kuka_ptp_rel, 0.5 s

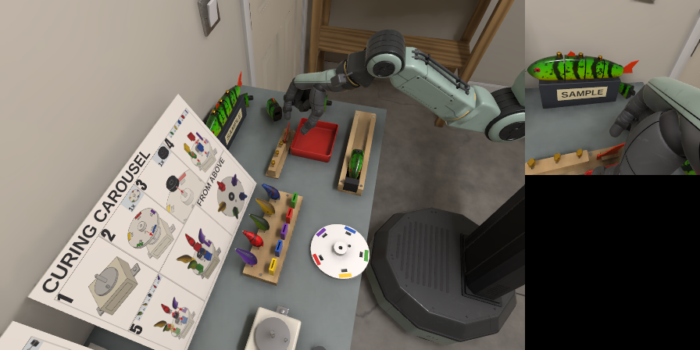R joints -14 10 114 -14 -82 54, 645 121 104, 24 33 -91, 82 -57 1, 28, tips 20 23 149, 19 89 150, 8 52 89, -13 48 80. Torso joints 728. Base. Camera 507 693 669, 24 -55 -80, -94 -32 -6

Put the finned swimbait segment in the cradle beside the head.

PTP_REL {A1 -4.08, A2 2.61, A3 -4.48, A4 -14.25, A5 -4.40, A6 20.89}
GRIP(28.1)
